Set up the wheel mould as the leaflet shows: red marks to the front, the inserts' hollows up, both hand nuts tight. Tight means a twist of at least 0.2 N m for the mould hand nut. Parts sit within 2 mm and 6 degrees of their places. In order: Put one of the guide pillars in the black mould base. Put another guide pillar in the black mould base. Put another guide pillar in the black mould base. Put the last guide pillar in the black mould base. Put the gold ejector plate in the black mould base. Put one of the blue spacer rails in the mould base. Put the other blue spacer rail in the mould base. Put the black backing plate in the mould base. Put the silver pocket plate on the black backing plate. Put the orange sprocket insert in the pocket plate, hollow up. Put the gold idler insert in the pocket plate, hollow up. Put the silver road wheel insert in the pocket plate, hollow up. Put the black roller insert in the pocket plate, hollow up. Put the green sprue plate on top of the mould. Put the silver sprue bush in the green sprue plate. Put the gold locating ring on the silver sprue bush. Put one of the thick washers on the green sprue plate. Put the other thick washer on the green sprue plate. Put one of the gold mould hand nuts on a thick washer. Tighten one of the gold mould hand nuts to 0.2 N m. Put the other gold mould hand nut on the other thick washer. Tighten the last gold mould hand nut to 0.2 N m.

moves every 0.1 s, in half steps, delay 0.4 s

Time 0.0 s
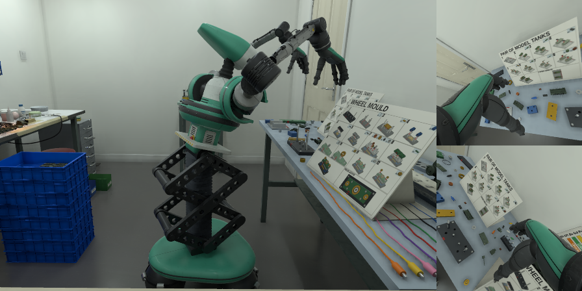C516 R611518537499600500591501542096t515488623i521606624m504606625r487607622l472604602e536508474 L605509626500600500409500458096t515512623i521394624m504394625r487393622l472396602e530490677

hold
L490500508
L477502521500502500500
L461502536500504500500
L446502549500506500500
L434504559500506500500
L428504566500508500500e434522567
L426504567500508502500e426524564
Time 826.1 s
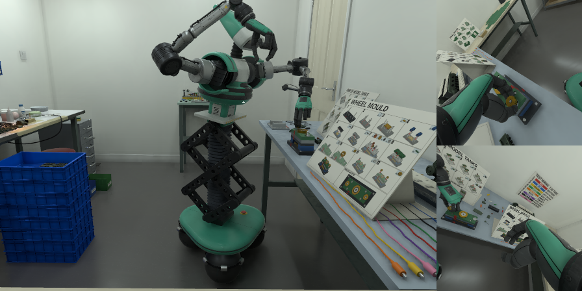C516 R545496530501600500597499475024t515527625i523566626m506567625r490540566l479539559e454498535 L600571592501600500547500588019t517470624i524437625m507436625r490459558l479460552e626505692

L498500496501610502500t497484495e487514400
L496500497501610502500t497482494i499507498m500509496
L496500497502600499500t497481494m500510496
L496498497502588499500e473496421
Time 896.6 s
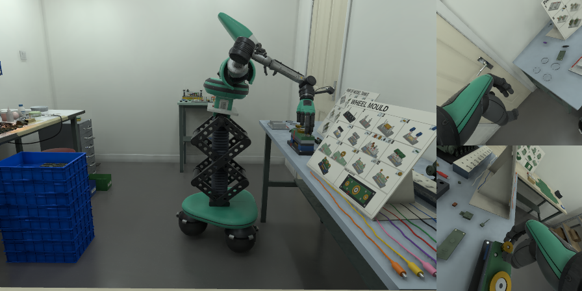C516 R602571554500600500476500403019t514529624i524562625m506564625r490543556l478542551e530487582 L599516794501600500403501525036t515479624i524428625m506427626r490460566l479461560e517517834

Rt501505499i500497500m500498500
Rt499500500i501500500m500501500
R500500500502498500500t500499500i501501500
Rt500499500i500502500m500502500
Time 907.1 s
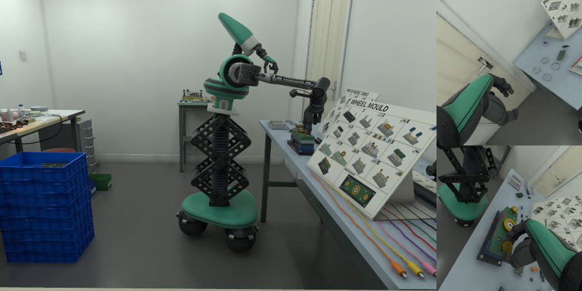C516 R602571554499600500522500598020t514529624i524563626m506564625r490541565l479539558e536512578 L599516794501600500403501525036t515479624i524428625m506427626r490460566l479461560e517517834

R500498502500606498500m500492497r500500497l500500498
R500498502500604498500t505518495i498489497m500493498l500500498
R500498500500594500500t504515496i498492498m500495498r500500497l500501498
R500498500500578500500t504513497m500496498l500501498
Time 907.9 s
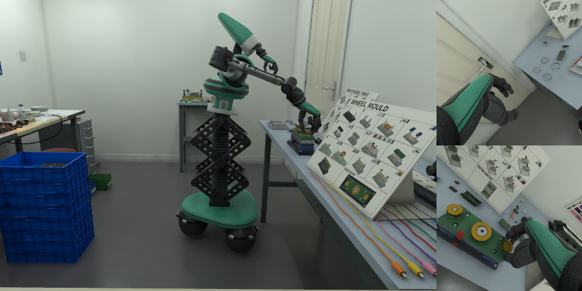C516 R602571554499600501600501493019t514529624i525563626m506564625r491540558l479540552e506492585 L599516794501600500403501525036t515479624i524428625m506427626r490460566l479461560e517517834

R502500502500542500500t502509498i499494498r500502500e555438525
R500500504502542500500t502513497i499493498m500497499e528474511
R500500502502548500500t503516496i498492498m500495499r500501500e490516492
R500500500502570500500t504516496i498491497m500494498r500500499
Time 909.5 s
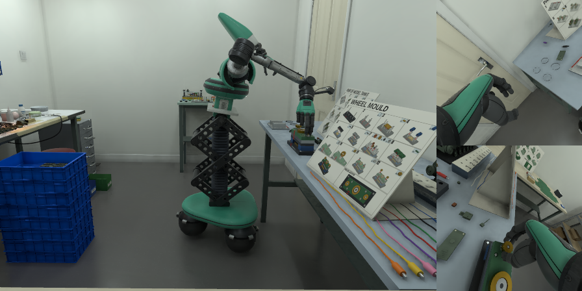C516 R602571554501600500476500403020t514528625i524563626m506564625r490543556l478542551e529488582 L599516794501600500403501525036t515479624i524428625m506427626r490460566l479461560e517517834

R500500500500498502500t500499500
R500500502500494502500t500498500i499502500m500502500
R500500502500474500500t500498500i500502500m500502500
R500500500500448500500t500495500i500507500m500506500r500499502l501500501
R498498500500422500500t500496500i500506500m500506500r500497503l501499503
R498498500500404498500t501498500i500504500m500503501r500498506l501498506
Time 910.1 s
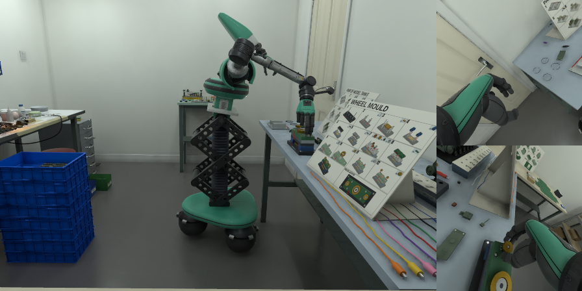C516 R602571554500600500477500403023t514527625i524564626m506566625r490543556l478542550e529488582 L599516794501600500403501525036t515479624i524428625m506427626r490460566l479461560e517517834

R498498500500398498500m500499501l500499503
R498500502500400500500i500499500m500498500r500500503l500498505
R498500502500420500500r500500502l501499504e491466522
R498498498500442498500r500500502l501499504
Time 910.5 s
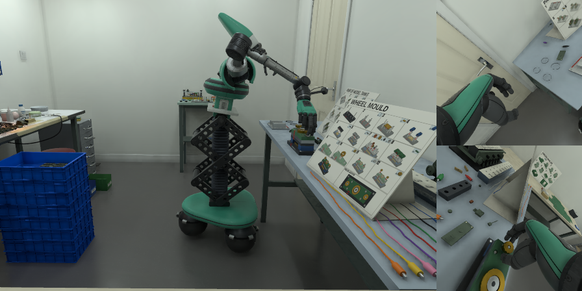C516 R602571554499600500521500402034t514523625i524571626m506572625r490540558l478541552e521479587 L599516794501600500403501525036t515479624i524428625m506427626r490460566l479461560e517517834

R500496496500454498500r500500502
R500496496500460498500r500500502e472526489
R498498496500460498500r500500502
R498502500500452500500
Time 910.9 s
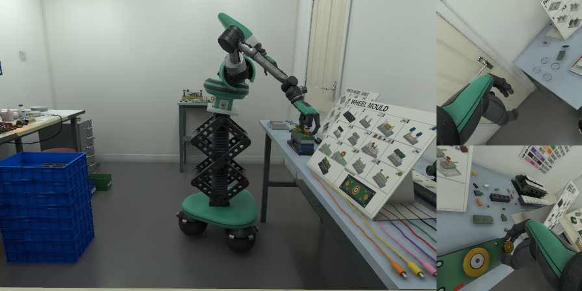C516 R602571555499600500576501435032t515523625i524570626m506570625r490540563l479539558e518472591 L599516794501600500403501525036t515479624i524428625m506427626r490460566l479461560e517517834

R498502500500442500500
R502500502500438500500
R502500502500432500500
R500500502498416500500
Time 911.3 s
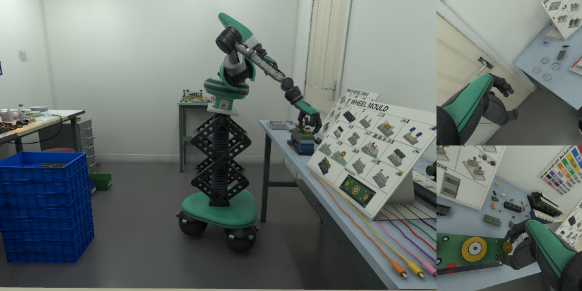C516 R602571554500600501592500462032t515523625i524570626m506570625r490540565l479539559e510482588 L599516794501600500403501525036t515479624i524428625m506427626r490460566l479461560e517517834

R500500500498402498500
R500500500500394498500
R500500498498392500500
R500500498498392500500
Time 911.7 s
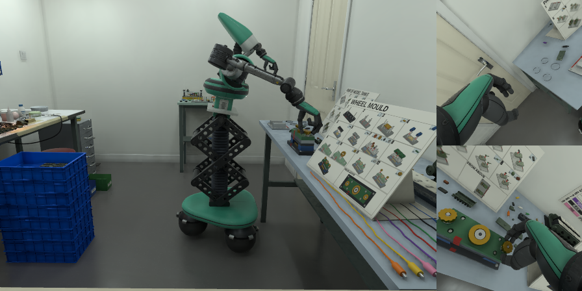C516 R602571554499600501600501510032t515523625i524570626m506570625r490540566l479539560e507500583 L599516794501600500403501525036t515479624i524428625m506427626r490460566l479461560e517517834

R500500498498394500500
R500502500498406502500
R498502500498426502500
R498502498498458504500
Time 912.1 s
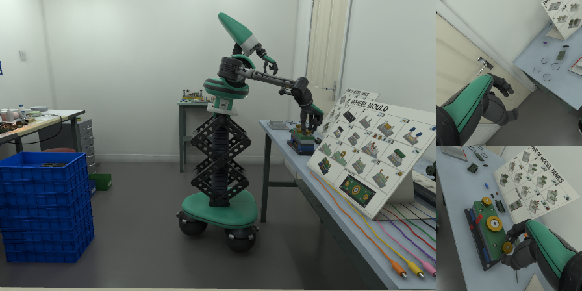C516 R602571554501600500564500577032t515523625i524570626m506570625r490540566l479539560e524509579 L599516794501600500403501525036t515479624i524428625m506427626r490460566l479461560e517517834

hold
hold
hold
Rt500505500i500495500m500497500
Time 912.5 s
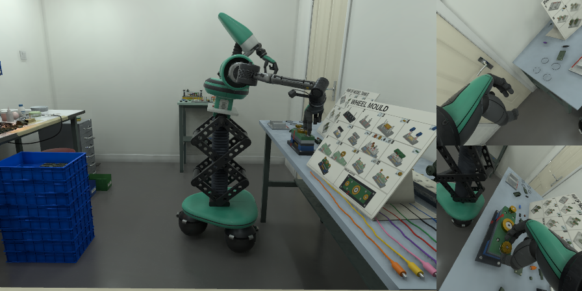C516 R602571554501600501507499600032t515523625i524570626m506570625r490540566l479539560e540513579 L599516794501600500403501525036t515479624i524428625m506427626r490460566l479461560e517517834

Rt500506500i500494500m500495500
R500500500500502500500t500506500i500494500m500495500
R498500500500506500500t500505500m500495500
R498498500500526500500t500508498i499496499m500498499l500500499
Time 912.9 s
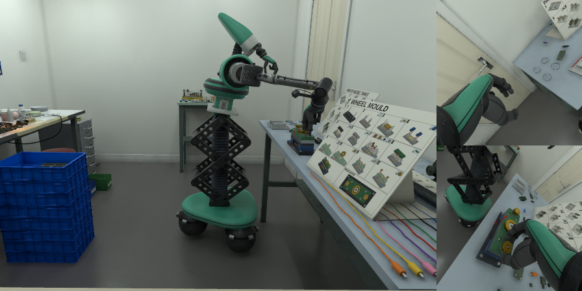C516 R602571554500600500504500600032t515523625i524570626m506570625r490540566l479539560e541513579 L599516794501600500403501525036t515479624i524428625m506427626r490460566l479461560e517517834

R498498500500552500500t501516495i499492497m500495497r500500497l500500498
R498500502500580500500t502519494i499491497m500494497l501500497
R500498502502598500500t503516495i499492497r500500497
R500498502502606500500t504518495i498490498m499493498r500500497l501501497
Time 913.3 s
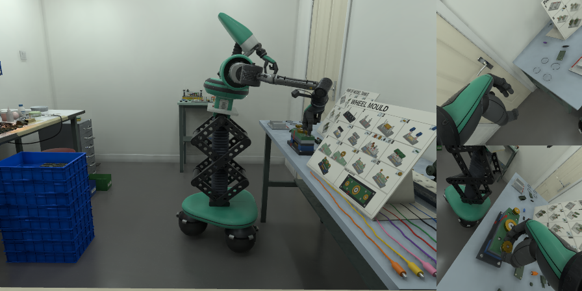C516 R602571554499600500509500600022t515527625i524564626m506565625r490540566l479539559e538512579 L599516794501600500403501525036t515479624i524428625m506427626r490460566l479461560e517517834

R500498502502608498500i498490497r500500497e400466518
R500498502500610498500r500500497l500500498
R500500500500608500500t505517495i498491497m500494498r500500497l500500498
R500498500500592500500t505515496i499493498m500495499l500500498
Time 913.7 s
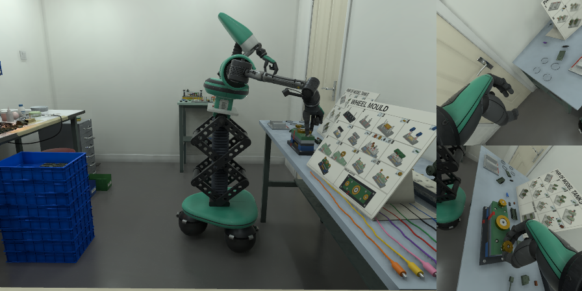C516 R602571554498600500565501576019t513530624i524563625m506564624r490540563l479539557e520506579 L599516794501600500403501525036t515479624i524428625m506427626r490460566l479461560e517517834

R500498500500574498500t504513497m501496499r500501498l500501498
R500498500500566498500t503511497i499493498m500497499l500501498
R502498502500558500500t503510497i499494498r499501499
R502498502498550500500t503509498m500498499r499501499l500501499
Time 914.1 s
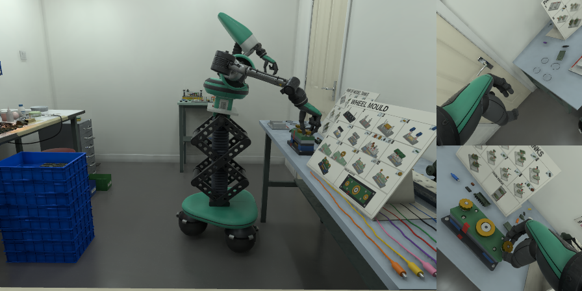C516 R602571554498600501600501508019t514529624i524563626m506564625r491540559l479540554e506495584 L599516794501600500403501525036t515479624i524428625m506427626r490460566l479461560e517517834

R502498502500544500500t503508498
R502500504502542500500t503511497m500497499r500502499e545450521
R502500502502542500500t503512497i498493498m500496498e510494504
R500500502502558500500t504513496i498493498m500495498e484530486
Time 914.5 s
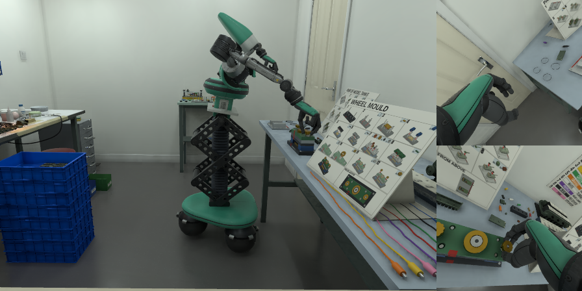C516 R602571554499600501592501462020t515529624i524564626m506564625r490541557l479541552e513477589 L599516794501600500403501525036t515479624i524428625m506427626r490460566l479461560e517517834

R500500500500584500500t504514496i498492498m500494498
R502500500500602500500t504515496i498491498m500493498
R502498500500608500500t504517495i498490497
R502498500500602502500
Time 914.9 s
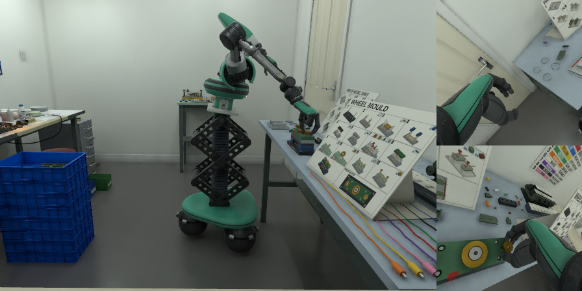C516 R602572554499600501576501435020t514529624i524563625m506564625r490543556l478541551e517474590 L599516794501600500403500525036t515479624i524428625m506427626r490460566l479461560e517517834

R502500500500590502500t503515496i499491497m500494498
R500500500500564502500t504514496i499492497m500495498
R500498500502530502500t504513497i499493498
Rm500496498
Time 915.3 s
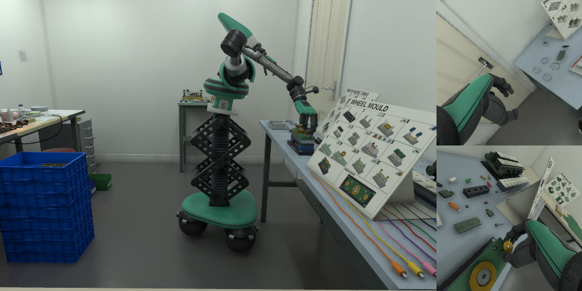C516 R602571554501600500513500401019t515529624i523563626m506564625r490543556l478541551e524483584 L599516794501600500403501525036t515479624i524428625m506427626r490460566l479461560e517517834

R500498502502502500500
Rt504513497
Rt504512497
Rt502506499i499496499m500498499
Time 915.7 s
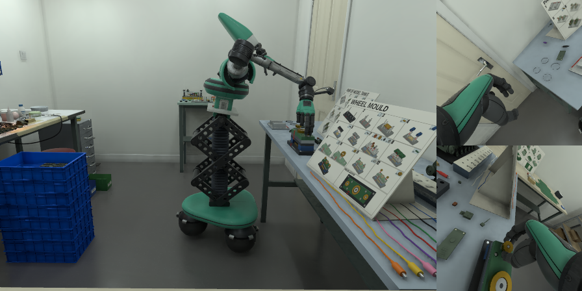C516 R602571554500600500476500403019t515529624i524563625m506564625r490543556l478541551e529489582 L599516794501600500403501525036t515479624i524428625m506427626r490460566l479461560e517517834

Rt499500500i500499500m500499500
R500500500500498500500t500499500i500501500m500501500
Rt500498500i500502500m500502500
R500500500500484500500t501498500i500502500m500503500
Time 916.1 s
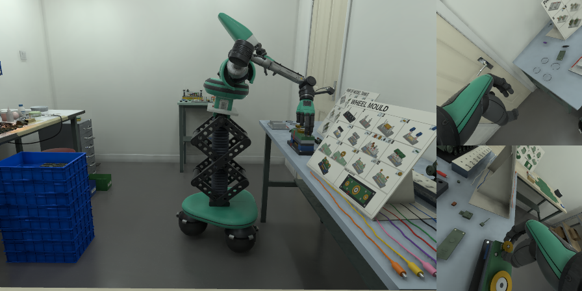C516 R602571554500600501475501403020t515529625i524564626m506564625r490543556l478541551e529490582 L599516794501600500403501525036t515479624i524428625m506427626r490460566l479461560e517517834

R500500500500460500500t501498500i500503500m500503500
R500500500500434500500t500496500i500505500m500505500r500499502l500499501
R498498500500410500500m500503500r500497504l500498505
R498498502500398498500m500501500r500498506
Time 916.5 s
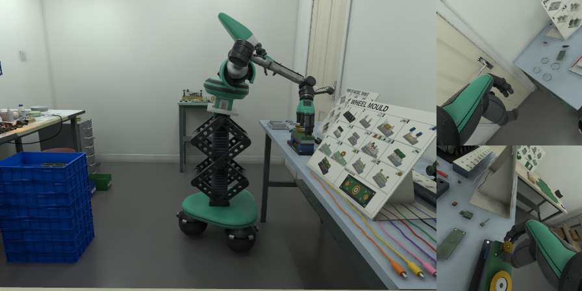C516 R602571554500600501481501402025t515527625i524566626m506567625r490543556l478541551e528488582 L599516794501600500403501525036t515479624i524428625m506427626r490460566l479461560e517517834

R498498502500394498500r500499504
R498500502500406498500e483460526
R498498498500430498500r500500502l501500502
R500498498500448498500
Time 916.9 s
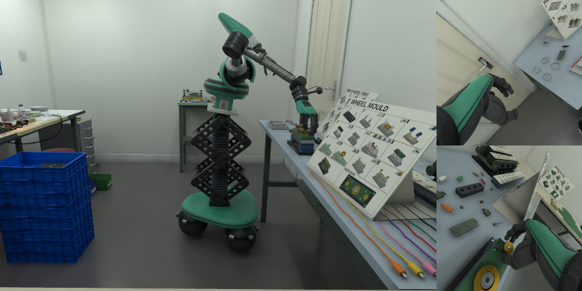C516 R602571554499600501541501409032t515523625i524570626m506571625r490540560l478540555e519479587 L599516794501600500403501525036t515479624i524428625m506427626r490460566l479461560e517517834

R500496496498456498500r500500502
R498498496498458498500r500500502l500500502
R498500498500454498500r500500502
R500502500500444500500
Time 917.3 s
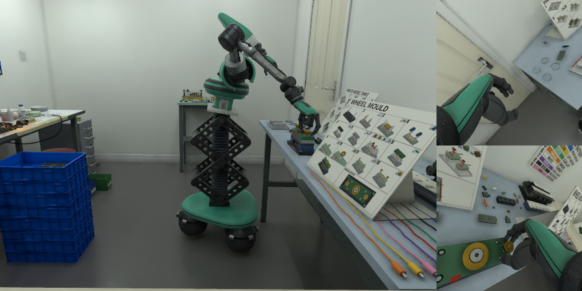C516 R602572555499600501583501445032t515523625i524571626m506570625r490540563l479539557e518472591 L599516794501600500403501525036t515479624i524428625m506427626r490460566l479461560e517517834

R500502502500436500500
R502500502500430500500
R502498502498416500500
R500498500498400500500
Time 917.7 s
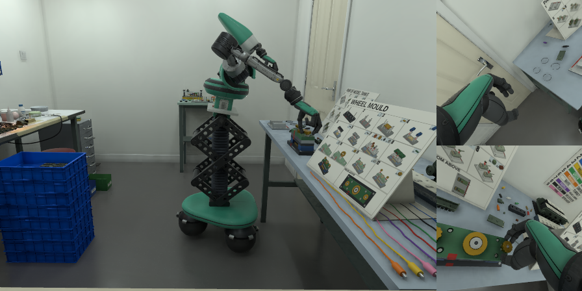C516 R602571554500600501597500476032t515523625i524571626m506570625r490540566l479539559e507487587 L599516794501600500403501525036t515479624i524428625m506427626r490460566l479461560e517517834

R500500498500390498500
R500500498500388498500
R500500498498390500500
R500500500498394502500
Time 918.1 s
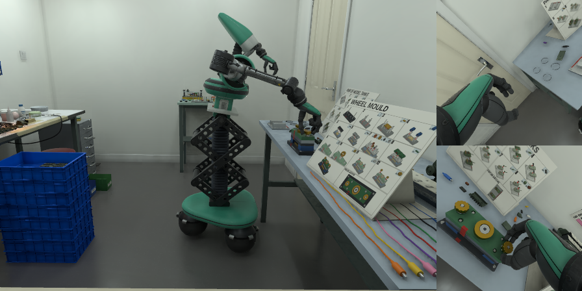C516 R602571554499600500593501537032t515523625i524571626m506570625r490540566l479539559e510503582 L599516794501600500403501525036t515479624i524428625m506427626r490460566l479461560e517517834

R500502500498404502500
R498502498498422502500
R498502498498454502500
hold
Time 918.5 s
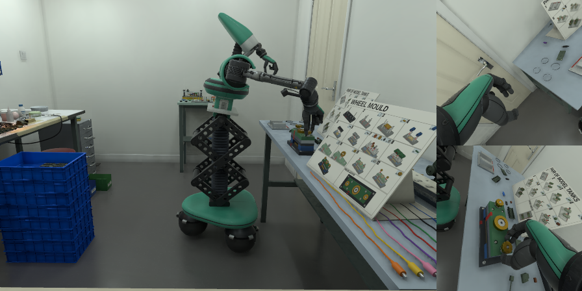C516 R602571554501600501536499593032t515523625i524571626m506570625r490540566l479539559e531511578 L599516794501600500403501525036t515479624i524428625m506427626r490460566l479461560e517517834

hold
hold
Rt500504499i500495499m500498500
Rt500507499i500493499m500496500
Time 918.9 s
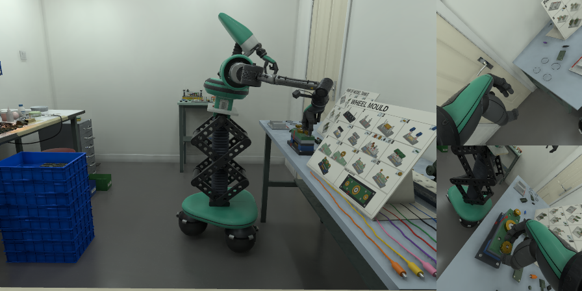C516 R602571554500600501500499600032t515523625i524571626m506570625r490540566l479539559e542513579 L599516794501600500403501525036t515479624i524428625m506427626r490460566l479461560e517517834

Rt500506500i500494500
R498500500500506500500t500501500i500496500m500496500
R498500500500528500500i499500500m501500500
R500500500500552500500t502514496i499494498m500495498r500500499l500500499
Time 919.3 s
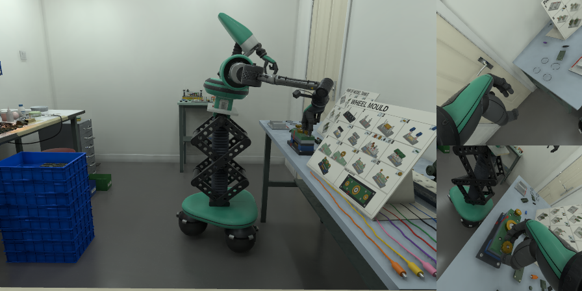C516 R602571554500600500500500600027t515526624i524567625m506568625r490540566l479539559e542513579 L599516794501600500403501525036t515479624i524428625m506427626r490460566l479461560e517517834

R498498500500580500500t503527491i498489496m500490496r500500497l500500497
R498498502502600500500t504534486i498483494m499485494l501500497
R498498502502608500500m499487494r500500497e392468509
R500498502502610500500i497483494m499486494r500500497l501501498
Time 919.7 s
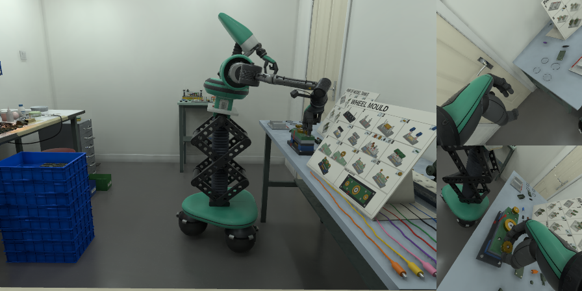C516 R602572554500600500520500598022t514528624i524564625m506565625r490540566l479539559e536512578 L599516794501600500403501525036t515479624i524428625m506427626r490460566l479461560e517517834

R500498502502612498500t506529489i497485495m500487495l501501498
R500498502500608500500t506526490i497486495m500488495r500500497l500500498
R502498502500594500500t506523492i497488496m500490496r500500497l500500498
R502498502500578498500t506519494i498490497m499492497l500500498
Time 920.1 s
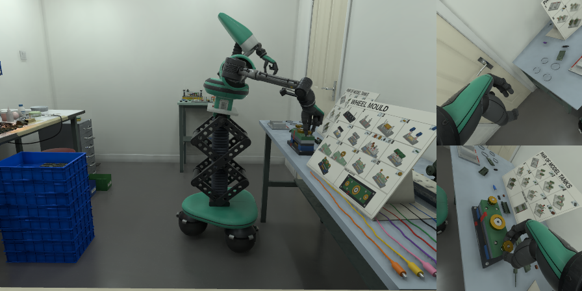C516 R602572554499600500583501556018t512530623i525563625m506563624r490540562l479540556e515505580 L599516794501600500403501525036t515479624i524428625m506427626r490460566l479461560e517517834

R502498500498570498500t505515496i498492498m500494498r500501498l500501498
R502498500498560500500t504514496i498493498r500501498l500501498
R502498502500548500500t503513497i498492498m500495499
R502498502500544500500r499501499l500501499e555426525
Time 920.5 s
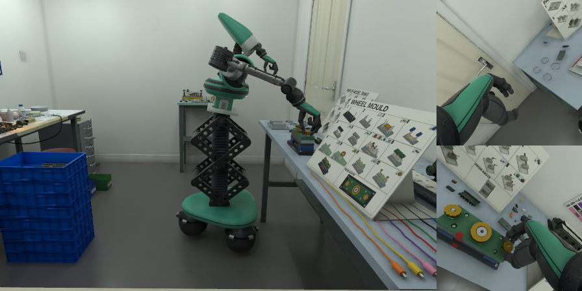C516 R602572554499600501599501489018t513530624i524563625m506564624r490540559l479540553e506492585 L599516794501600500403501525036t515479624i524428625m506427626r490460566l479461560e517517834

R502498504502544500500t503515496i499491497m500495498e542452517
R502500504502544500500t503513496i499492497r499502499e510492502
R500502502502562500500t504512497i499493498m500496498e488530484
R500500502500590500500m500495498
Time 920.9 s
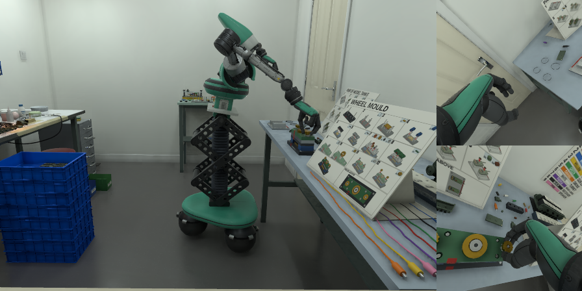C516 R602572554499600500588501452020t514529624i524563625m506563625r490541557l478541551e516474590 L599516794501600500403501525036t515479624i524428625m506427626r490460566l479461560e517517834

R502498500500608500500t505515496i498491498m500493498
R504500500500610500500t504516495i498490497m500492497
R502500500500602500500m500493498
R502498500500588502500t504515495i498492497m500494498
